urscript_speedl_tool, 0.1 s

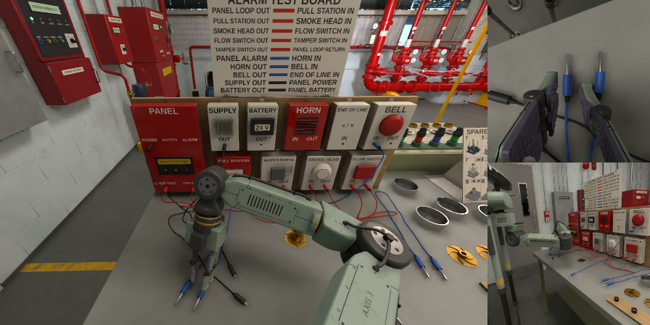R -106 505 273, -14 92 -37, -94 0 34, 24. Base. Camera 569, 0 53 85, 100 0 0

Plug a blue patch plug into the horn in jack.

speedl(in_tool([-0.004, -0.006, 0.008, 0.00, 0.00, 0.00]), a=5)
rq_move(205)
set_base([0.000, 0.000, 0.00])
